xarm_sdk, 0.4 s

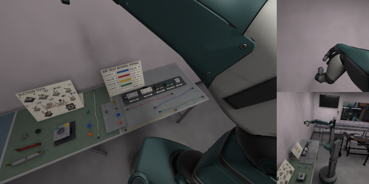R 332 541 1745, 14 71 -69, 61 49 62, 14, tips 17 26 106, 17 66 107, 6 43 74. Base. Head 18 55. Camera 9 195 1817, 55 18 -82, 31 -95 0
arm.set_servo_cartesian([332.4, 540.7, 1744.9, 138.2, -21.4, 146.6])
arm.set_gripper_position(124)
arm.move_thumb(16.9, 25.8, 106.1)
arm.move_index(17.5, 66.3, 107.4)
arm.move_middle(6.2, 43.5, 74.3)
base.move(0.0, 0.0, 0.0)
head.move(17.9, 54.9)

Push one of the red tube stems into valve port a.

arm.set_servo_cartesian([374.9, 571.9, 1656.5, 142.5, -23.9, 142.3])
arm.move_index(17.5, 67.4, 107.2)
arm.move_middle(6.2, 43.6, 73.9)
